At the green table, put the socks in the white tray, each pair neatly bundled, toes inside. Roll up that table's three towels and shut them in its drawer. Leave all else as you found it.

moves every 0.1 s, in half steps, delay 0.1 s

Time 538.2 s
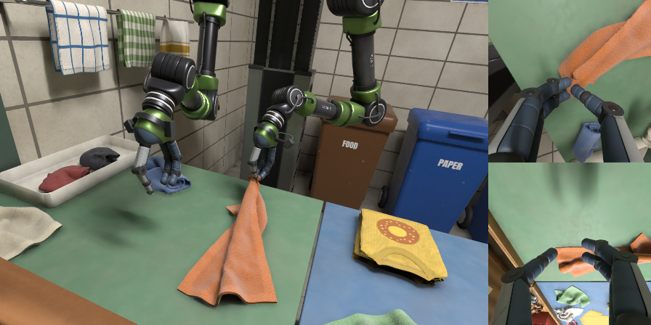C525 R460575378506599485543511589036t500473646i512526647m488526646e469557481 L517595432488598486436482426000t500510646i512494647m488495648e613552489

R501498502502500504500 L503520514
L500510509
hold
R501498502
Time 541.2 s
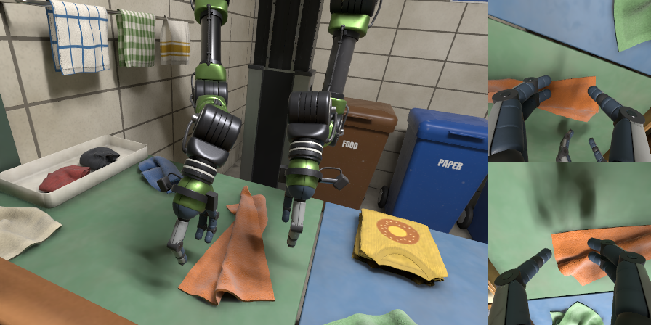C525 R482597356500600500543500590055t500464646i512535647m488536647e478545458 L530586361500600500486500401055t500537646i512464647m488465646e565560452

hold
hold
R500504500 L498498501
R502512499500498500500
R505526497500496500500
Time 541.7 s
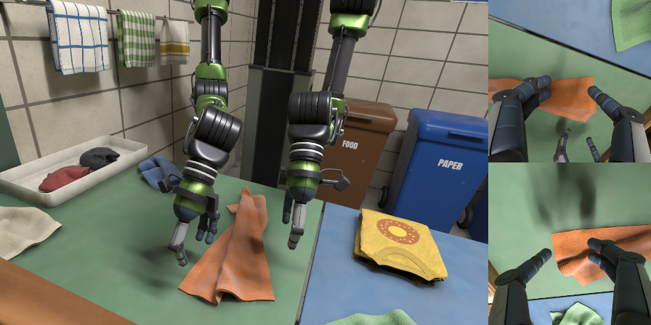C525 R482598356500600500543500590055t500464646i512535647m488536647e478545457 L530586360500600500487500401055t500537646i512464647m488465646e565560452

R509538495
R509546495500496500500
R507548496500496500500
R504550498
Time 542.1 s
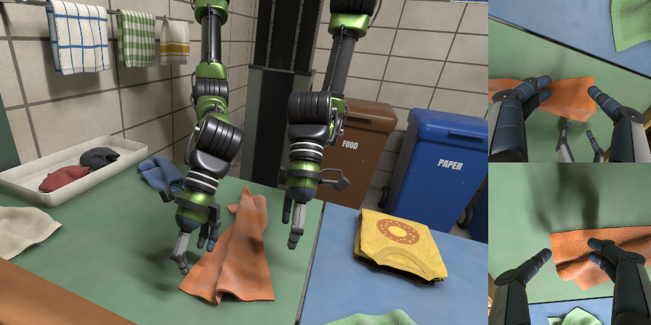C525 R483604354500600500541500591055t500464646i512535647m488536647e479544456 L530586360500600500487500401055t500537646i512464647m488465646e565560452

R503548501
R501540502
R501530502
hold
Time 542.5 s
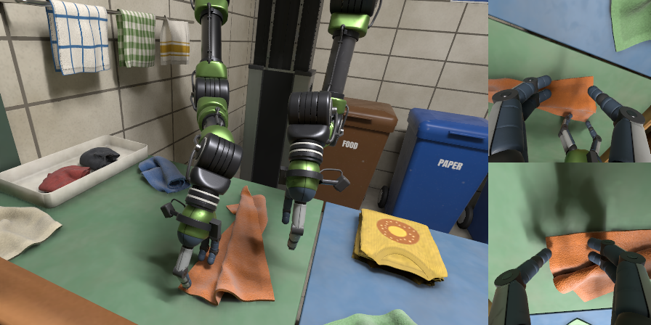C525 R483611354500600501541500591055t500464646i512535647m488536647e479543455 L530586360500600500487500401055t500537646i512464647m488465646e565560452

R499508503
hold
hold
R499502503502500499500
R499502503504500498500i500501499
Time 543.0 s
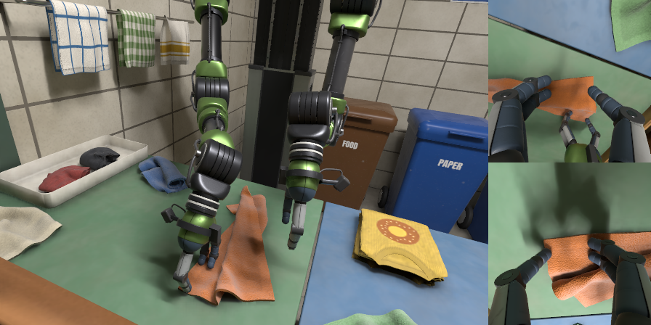C525 R483613354500600500540500591055t500464646i512535647m488536646e479543455 L530586360500600500487500401055t500537646i512464647m488465646e565560452

R498502501505500497500
hold
Ri500501500
hold
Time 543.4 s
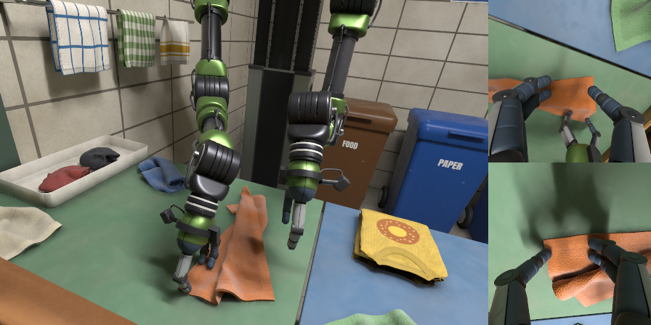C525 R483613354501600502540497591055t500464645i512536646m488536646e479542453 L530586360500600500487500401055t500537646i512464647m488465646e565560452

Rt500499500i500500501
hold
Rt500505500i500495500m500495500
hold
Ri500495500
Rt500505500i500495500m500495500
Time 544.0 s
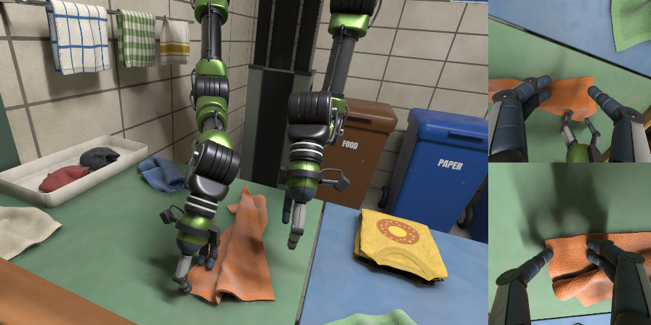C525 R483613354501600502540497591047t500467645i512532646m488532647e479542453 L530586360500600500487500401055t500537646i512464647m488465646e565560452

Rt500505500i500495500m500495500
Rt500505500i500495500m500495500
Rt500505500i500495500m500495500
R500502504500500500500t500505500i500495500m500495500
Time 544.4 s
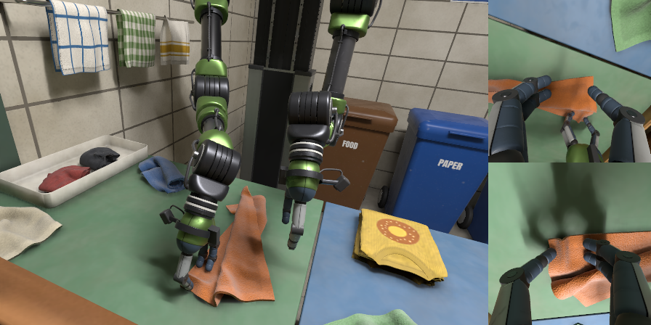C525 R483613354501600502540497591037t500472645i512527647m488527647e479542453 L530586360500600500487500401055t500537646i512464647m488465646e565560452

Rt500505500i500495500m500495500
Rt500505500i500495500m500495500
Rt500505500i500495500m500495500
Rt500505500i500495500m500495500
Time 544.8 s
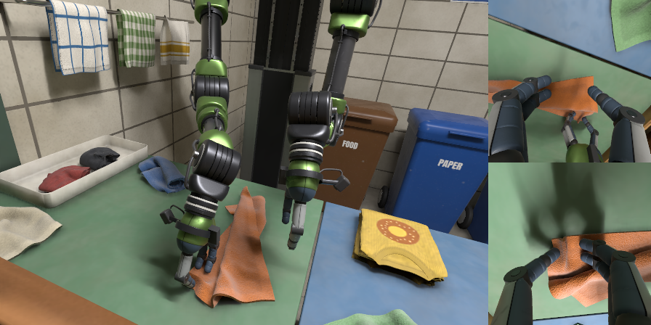C525 R483613354501600502540497591027t500478645i512522647m488522647e479542453 L530586360500600500487500401055t500537646i512464647m488465646e565560452

Rt500504500i500495500m500495500
Rt500504500i500495500m500495500
Rt500504500i500495500m500495500
Rt500504500i500495500m500495500
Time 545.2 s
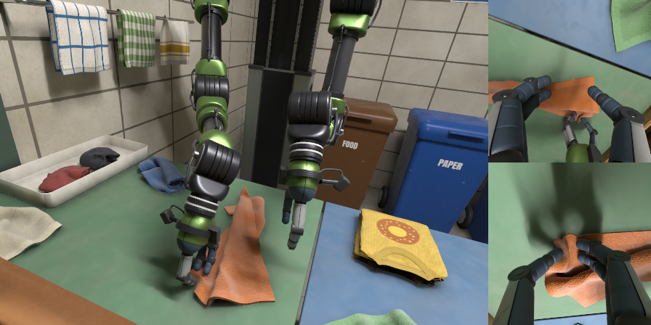C525 R484613354501600502540497591017t500483645i512517647m488518647e479542453 L530586360500600500487500401055t500537646i512464647m488465646e565560452

Rt500504500i500495500m500494500
Rt500504500i500494500m500494500
Rt500504500i500495500m500494500
Rt500505500i500494500m500494500
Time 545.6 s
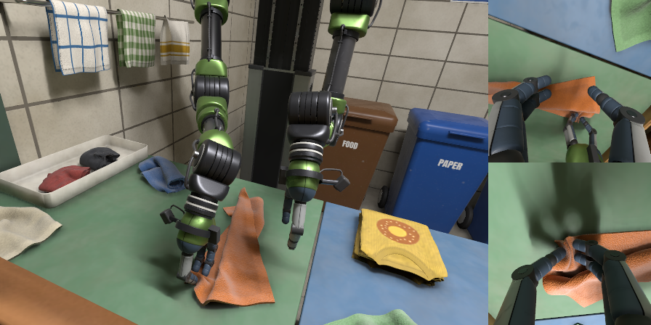C525 R484613354501600502540497591008t500487645i512512647m488512647e479542453 L530586360500600500487500401055t500537646i512464647m488465646e565560452

Rt500505500i500494500m500494500
Rt500506499i500494499m500493499
Rt500501499i500493499m500497499
Rt500504498i500496498m500496498
Rt500508497i500494497m500492497
Rt500513495i500491496m500490496
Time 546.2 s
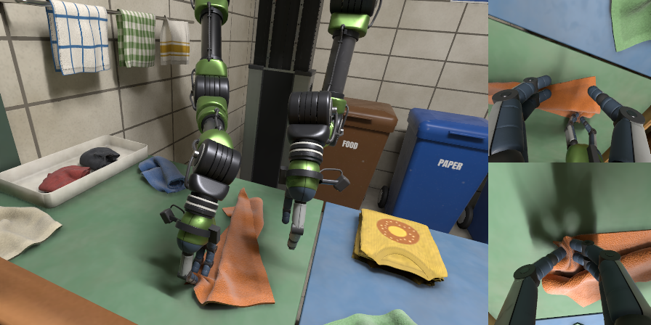C525 R484613354501600503540497591005t500488646i512509647m488510648e479542453 L530586360500600500487500401055t500537646i512464647m488465646e565560452

Rt500514494i500490495m500488495
Ri500490496
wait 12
R499500503
hold
hold
hold
hold
hold
R497500506498498501500 L498502501
R493496508 L495506498500498500500
R487494514496496502500 L487516493500494500500
R480490517496494502500 L480524488499492498500
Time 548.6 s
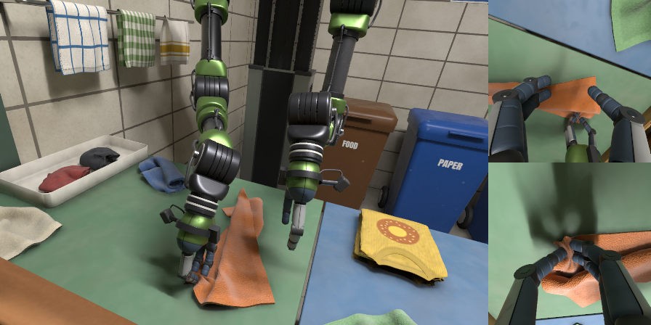C525 R483613354501600502540498592004t500488646i512508647m488510647e478543455 L529587360500600500487500401055t500537646i512464647m488465646e565560452

R476488519496492500500 L474530484499490498500
R473490521496490502500 L471532483500490500500
R473490521498490501500 L471532483500490500500
R471492522500492500500 L473534482498490501500
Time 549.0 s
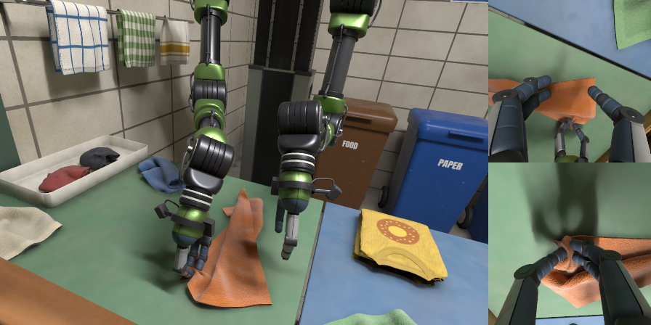C525 R479611357500600500535500594004t500488646i512508647m488510647e476547460 L525592357500600500493500400055t500537646i512464647m488465646e563559449

R471492522500492500500 L473534482498490501500
R473496521 L476532483498490501500
R477496516500494500500 L479526486500490500500
R482498514 L486518491
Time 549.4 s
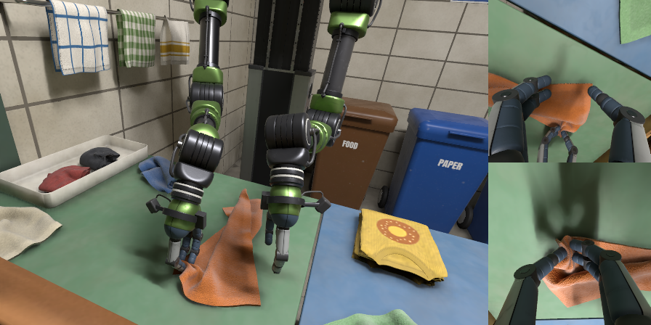C525 R475610360500600500532500595004t500488646i512508647m488510647e474549464 L521598354500600500498500400055t500537646i512464647m488465646e561558447

L492510497
hold
L498500501
hold
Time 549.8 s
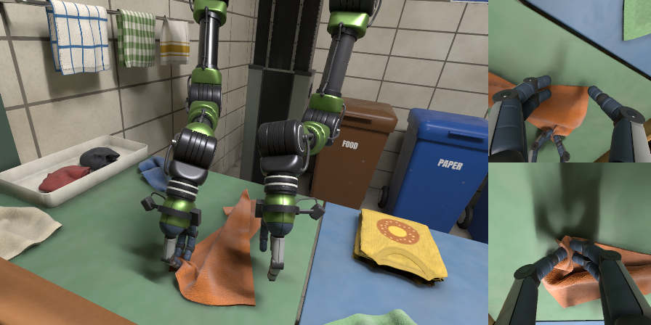C525 R473611361500600500531500595004t500488646i512508647m488510647e474550465 L520600353500600500501500400055t500537646i512464647m488465646e560558446

hold
R500498500499500498500 L496500500
L491502500500498500500
R498498501497500495500 L480506497500496500500
R499498503495500491500 L470510495500494500500
R497498504495500487500 L464516492500494500500
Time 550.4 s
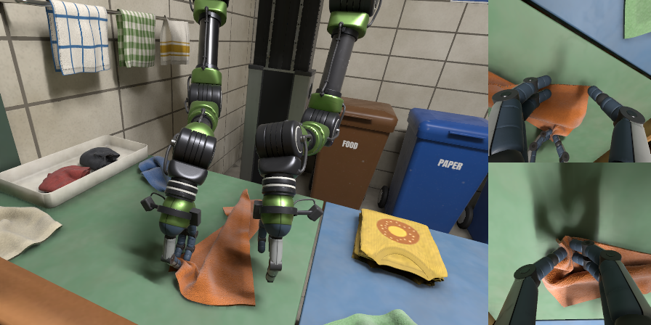C525 R473610361502600500531500595004t500488646i512508647m488510647e473550465 L518600352500600500502500400055t500537646i512464647m488465646e559557444

R497498504495500487500 L462522492500494500500
R497496504495500487500 L465526493
R497496504494500485500 L468528494500496500500
R499496503494500485500 L476530497
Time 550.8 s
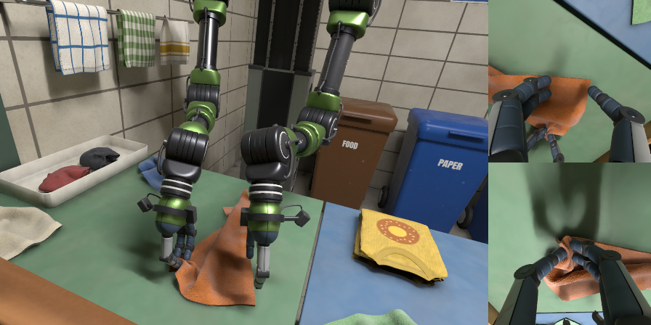C525 R473610361509600497531500595004t500488646i512508647m488510647e471551467 L512604351500600501505501400055t500537646i512464647m488465646e556556442

R499498503494500485500 L479532495503498501500
R498498501495500487500 L483534498
R499498503495500487500 L487534497503500501500
R499498503497500490500 L491528500
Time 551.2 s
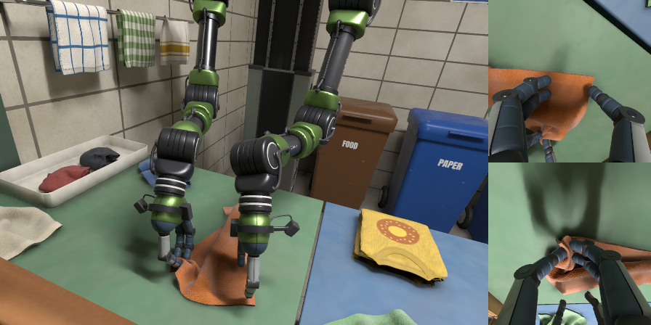C525 R473610361517598494531500595004t500488646i512508647m488510647e470552468 L509610350500600502506502400055t500537646i512464647m488465646e554555440

R499498503498500492500 L496520500
hold
L501504502500500500500
hold
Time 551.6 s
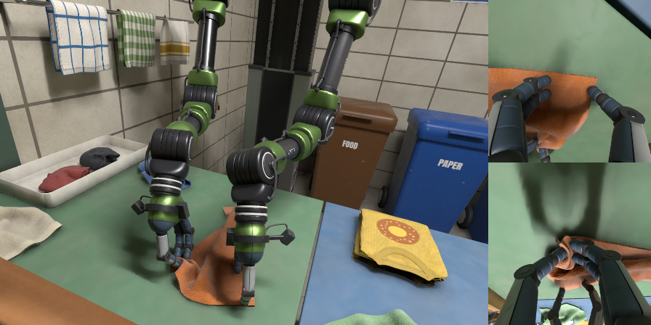C525 R473610361521597493531500595004t500488646i512508647m488510647e469552468 L508613350500600502506502400055t500537646i512464647m488465646e553555439

L501500502
hold
hold
L501502502
L501502502497500499500
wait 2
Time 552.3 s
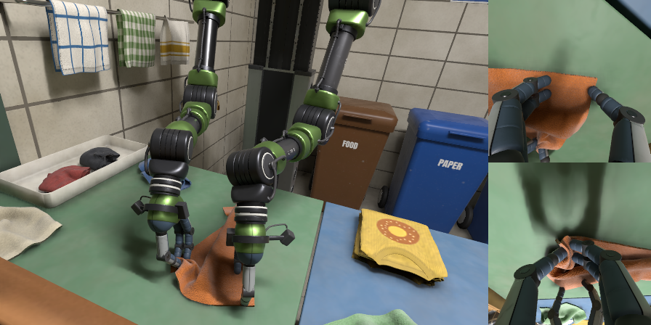C525 R473610361522597493531500595004t500488646i512508647m488510647e469552468 L508613350500600501506501400055t500536646i512464646m488465646e553555439

hold
Lt500496500i500504500m500504500
L501502502t500495500i500505500m500505500
Lt500495500
Lt500495500i500505500m500505500
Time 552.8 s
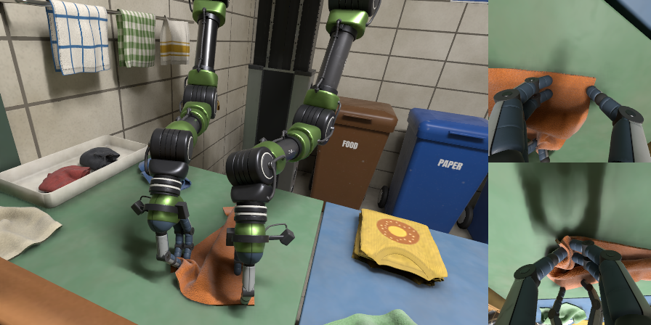C525 R473610361522597493531500595004t500488646i512508647m488510647e469552468 L508613349500600501506501400048t500533646i512468646m488468646e553555440

Lt500495500i500505500m500505500
Lt500495500i500505500m500505500
Lt500495500i500505500m500505500
Lt500495500i500505500m500505500
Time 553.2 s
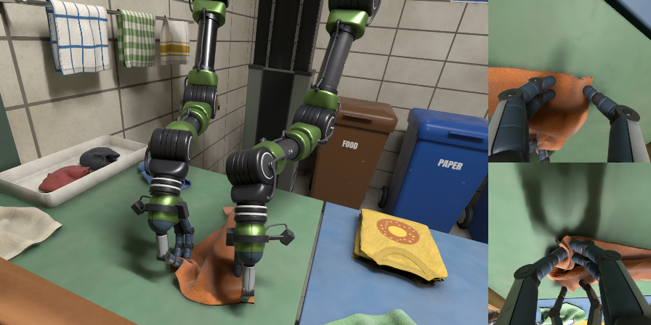C525 R473610361522597493531500595004t500488646i512508647m488510647e469552468 L508613349500600501506501400038t500528646i512472646m488473646e553555440

Lt500495500i500505500m500505500
Lt500495500i500505500m500505500
Lt500495500i500505500m500505500
Lt500495500i500505500m500505500
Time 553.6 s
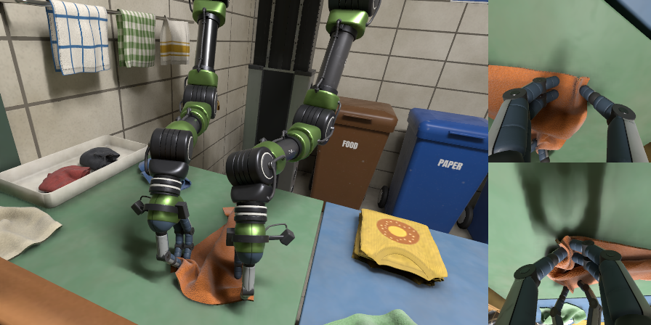C525 R473610361522597493531500595004t500488646i512508647m488510647e469552468 L508613349500600501506501400028t500522645i512478646m488477646e553555440

Lt500495500i500505500m500505500
Lt500495500i500505500m500505500
Lt500495500i500505500m500505500
Lt500495500i500505500m500505500
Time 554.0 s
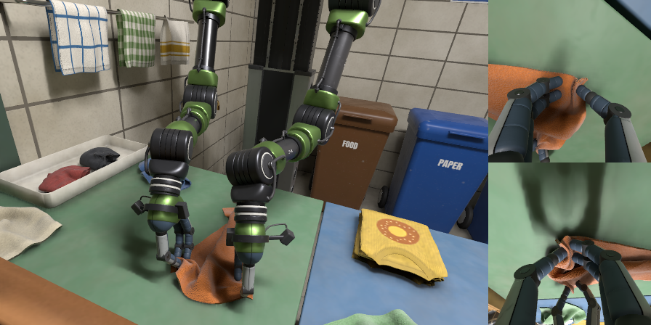C525 R473610361522597493531500595004t500488646i512508647m488510647e469552468 L508613349500600501506501400018t500517645i512483647m488482647e553555440

Lt500495500i500505500m500505500
Lt500495500i500505500m500505500
Lt500495500i500505500m500505500
Lt500495500i500505500m500506500
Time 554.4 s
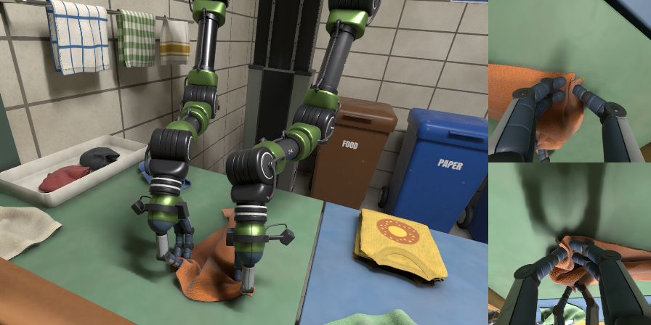C525 R473610361522597493531500595004t500488646i512508647m488510647e469552468 L508613350500600501506501400008t500512646i512487647m488486647e553555439

Lt500495500i500505500m500506500
Lt500494500i500506500m500507500
Lt500499499i500506499m500508499
Li500507499m500503498
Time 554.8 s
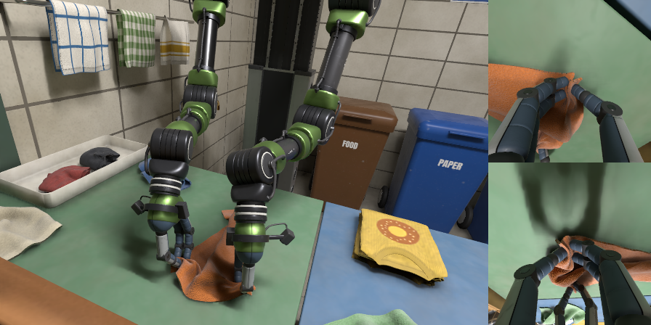C525 R473610361522597493531500595004t500488646i512508647m488510647e469552468 L508613349500600501506501400003t500510647i512491648m488488648e553555439

Li500508499m500502498
Lt500498499
Li500503499m500503499
Lt500493497i500505497m500506498
Lt500489496i500508496m500509497
Lt500487494i500510495m500511496
Lt500488495
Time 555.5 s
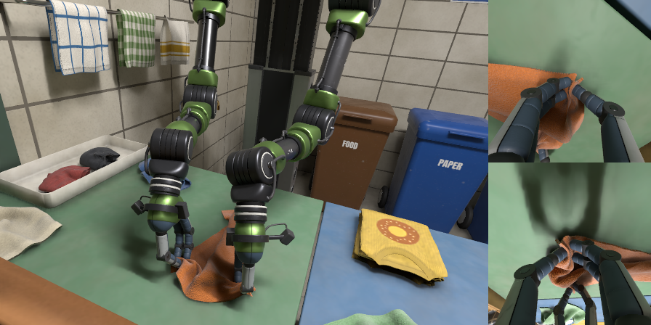C525 R473610361522597493531500595004t500488646i512508647m488510647e469552468 L508613349500600501506501400002t500511646i512494647m488490647e553555439

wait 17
R499496503 L499500503
R497492504499500503500 L499494503498504501500
R490482507498502505500 L497482504498510501500
R485470510498504510500 L495468503496516500500
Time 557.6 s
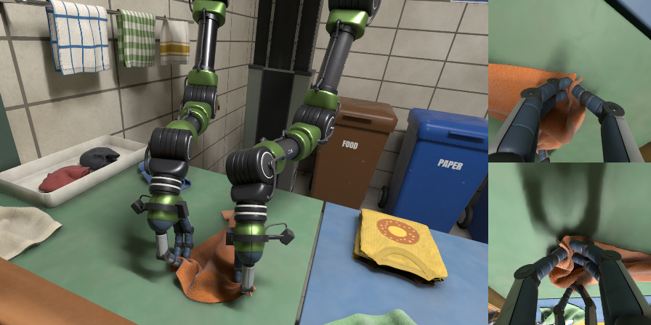C525 R472609362520598493531500595004t500488646i512508647m488510647e469552469 L507612350500600501504501400001t500511645i512494647m488491647e554555440

R476452515500506513500 L490446503494522501500
R469436518500506518500 L487428505491528500500
R464420521498508519500 L486412507489528501500
R460410523497508520500 L484402508489526501500
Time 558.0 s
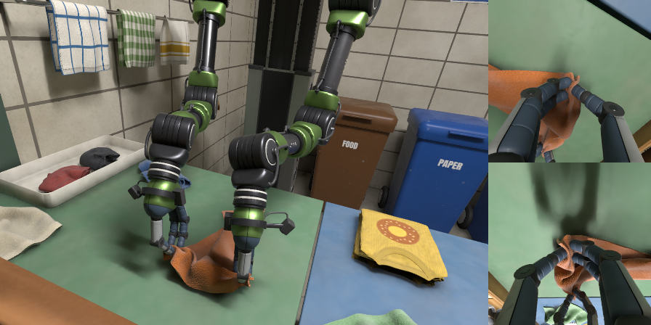C525 R468600364512599492534504594004t500488646i512508647m488510647e470553471 L506602350500600497490497401000t500511645i512494647m488492647e555556442

R458404524496508518500 L482396509488522502500
R457400522493508517500 L480394510488520502500
R457398522493508517500 L480394513488518502500
R460398523492508515500 L480394513488516504500
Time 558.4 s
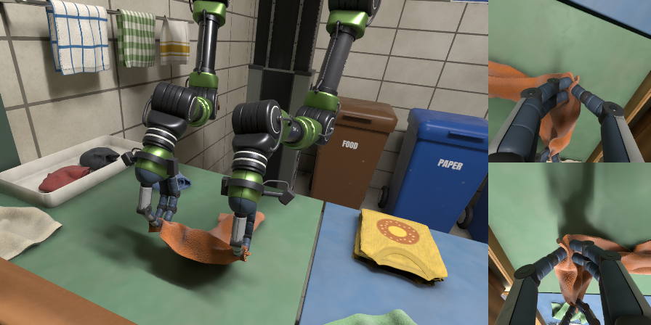C525 R460585367502599488537510592004t500488646i512508647m488510647e469554473 L503586351498599490479489403000t500511645i512494647m488492646e554556443

R464396521493508513500 L481392512488512504500
R467396519493506513500 L483392511488510504500
R474394516490506512500 L485392510488508504500
R481394515489506510500 L488392511488506504500
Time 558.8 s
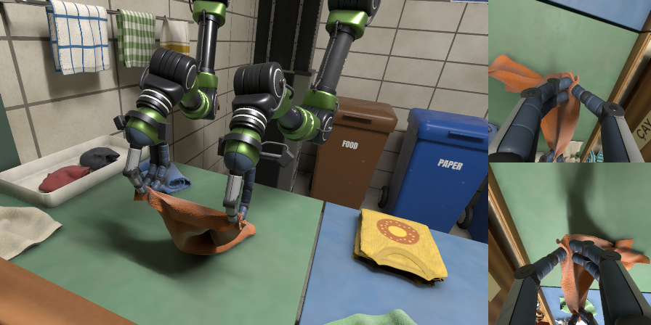C525 R455568370494599484540517590004t500488646i512508647m488510647e469554472 L499568352495598483473483405000t500511645i512495647m488492646e552555441

R486392512488506508500 L491392509488502502500
R489392510488506506500 L495390507486500503500
R493392508488506506500 L497390506487500505500
R495392507488506506500 L498390505487500505500
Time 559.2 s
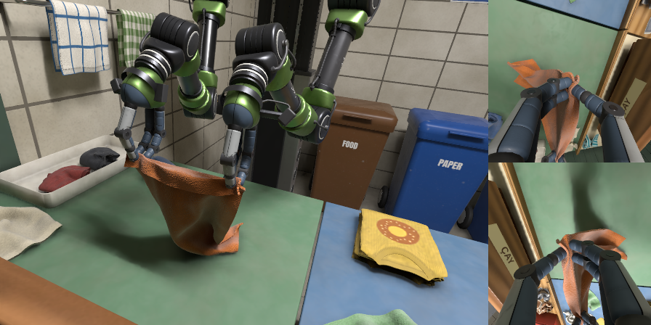C525 R453551371490597477542525587004t500488646i512508647m488509647e469552469 L498551353493597476472475407000t500511645i512495647m488492646e549553438

R497390506488506506500 L498390505487498505500
R497392506488506506500 L498392505486498503500
R497396506489506506500 L500398504488496502500
R498404505490506507500 L500404504488496502500
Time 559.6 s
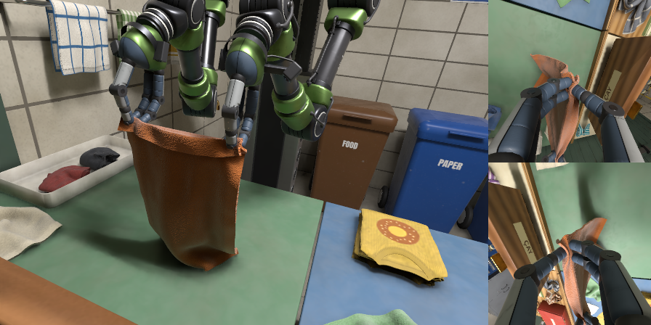C525 R452533371486595471544532584004t500488646i512508647m488509647e470549462 L497534354491595469474468409000t500511646i512495647m488492646e544550434

R498420505492504506500 L502420504490496503500
R499438503494504505500 L502438504492496502500
R499458503495502503500 L504458503
R499474503 L503474501
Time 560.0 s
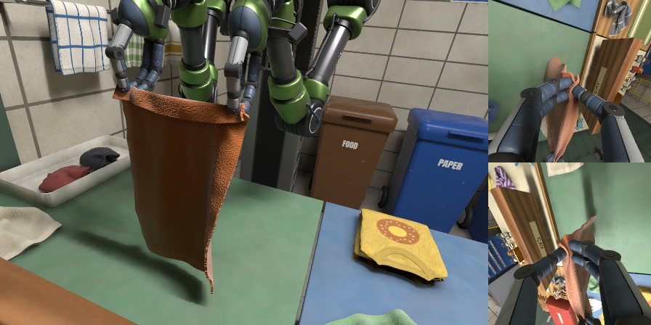C525 R452522372482593468545537582004t500487646i512508647m488509647e470545457 L497523354490593464476463410000t500511646i512495647m488492646e540546430

R499486503 L503486501498498501500
hold
hold
hold
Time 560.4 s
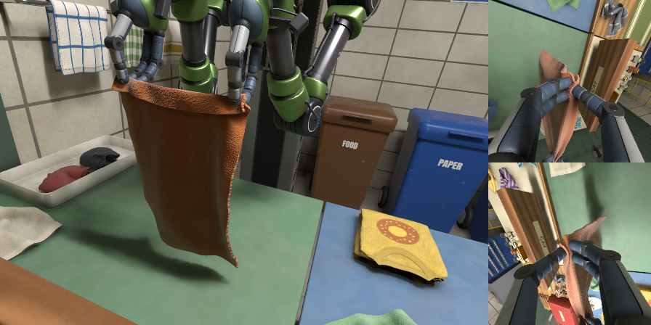C525 R452520372482593467545537581004t500487646i512508647m488509647e470544456 L497521354490593464477462410000t500511646i512495647m488492646e539546429

hold
hold
hold
hold
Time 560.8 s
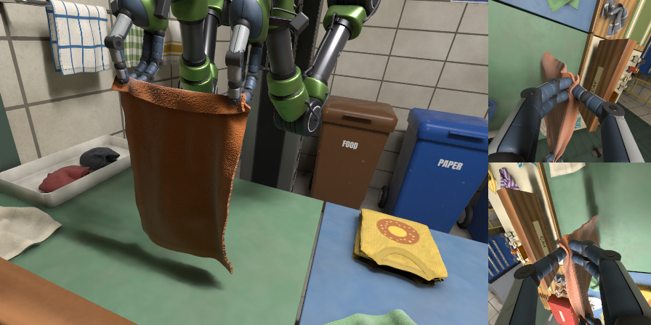C525 R452520372482593467545537581004t500487646i512508647m488509647e470544456 L497521354490593464477462410000t500511646i512495647m488492646e539546429

hold
hold
hold
hold
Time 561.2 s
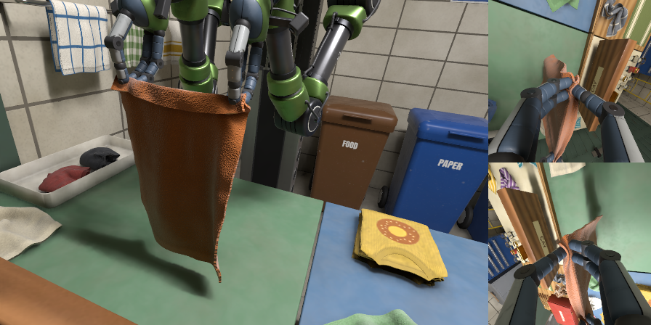C525 R452520372482593467545537581004t500487646i512508647m488509647e470544456 L497521354490593464477462410000t500511646i512495647m488492646e539546429

hold
hold
hold
hold
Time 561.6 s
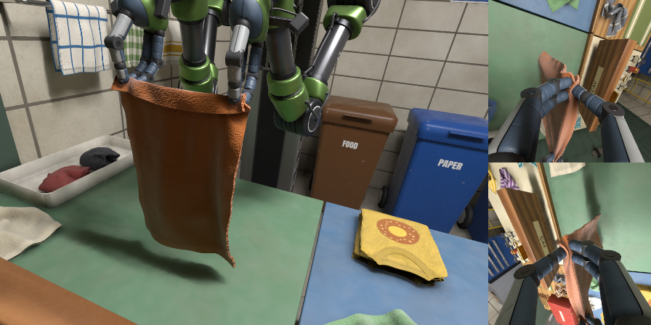C525 R452520372482593467545537581004t500487646i512508647m488509647e470544456 L497521354490593464477462410000t500511646i512495647m488492646e539546429

R499504503 L503504501
R500510504 L502510504
R503524505502500499500 L503524505502500499500
R505538509 L505538509504500498500
